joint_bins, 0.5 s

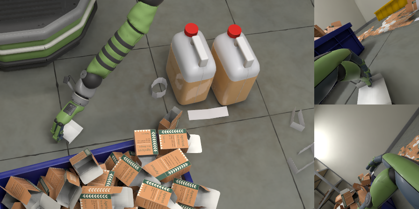R joints 41 82 4 92 -64 -87 69, 644 -251 281, 52 85 9, 83 -53 20, 118, tips 15 -28 141, 23 110 144, 6 110 144. L joints 42 99 27 85 -48 -20 -52, 593 85 19, 21 -22 -95, -67 67 -30, 0, tips 15 -40 145, 22 -51 144, 6 -54 143. Torso joints 21. Camera 1466 59 1765, -46 20 -86, 23 97 10

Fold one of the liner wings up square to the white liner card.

128 128 128 128 128 128 128 255 128 128 128 128 128 128 128 128 128 123 126 124 128 135 127 126 0 128 128 128 128 128 128 128 128 128 128
